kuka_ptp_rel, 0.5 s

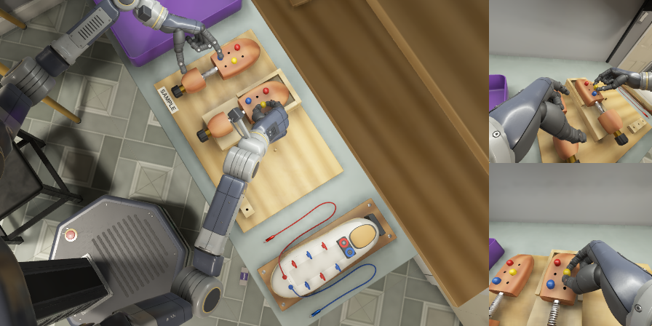R joints 2 46 -42 61 20 -45 63, 669 62 101, 16 61 -78, 98 -21 3, 3, tips 16 35 124, 15 61 125, 7 45 63, -10 43 55, -22 42 51. L joints 49 51 -50 54 97 -72 -11, 598 240 136, -14 -80 -58, -98 18 -1, 59, tips 15 4 125, 15 -97 125, 6 -44 74, -10 -40 66, -21 -39 60. Torso joints 573. Base. Camera 421 -196 1329, 10 13 -99, 83 -56 1

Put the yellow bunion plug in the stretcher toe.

R: PTP_REL {A1 0.08, A2 -0.90, A3 -0.02, A4 -0.74, A5 -0.23, A6 1.67, A7 -0.41}
R: GRIP(0.0)
R: SET_thumb({thumb_x 0.8, thumb_y 10.2, thumb_z -4.0})
R: SET_index({index_x 3.2, index_y -10.3, index_z -4.8})
L: PTP_REL {A1 -0.20, A2 0.13, A3 0.05, A4 -0.37, A5 0.08, A6 0.01, A7 -0.13}
L: GRIP(59.3)
